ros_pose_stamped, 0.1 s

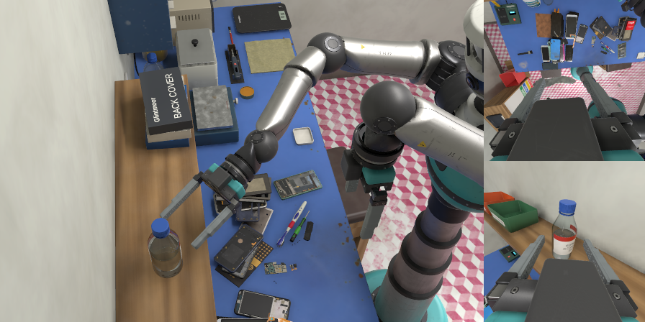R 657 124 89, 77 58 -28, 60 -80 1, 80. L 368 245 272, 0 0 -100, 0 -100 0, 80. Camera 627 729 1028, -9 -62 -78, -99 14 0
right_pose: {position: {x: 0.6574, y: 0.1241, z: 0.0886}, orientation: {x: -0.756, y: -0.258, z: -0.572, w: 0.186}}
right_gripper: {position: 0.0800}
left_pose: {position: {x: 0.3684, y: 0.2450, z: 0.2720}, orientation: {x: -1.000, y: -0.001, z: -0.001, w: 0.000}}
left_gripper: {position: 0.0800}

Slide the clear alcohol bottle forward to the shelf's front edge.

right_pose: {position: {x: 0.6851, y: 0.1458, z: 0.0779}, orientation: {x: -0.756, y: -0.258, z: -0.573, w: 0.185}}
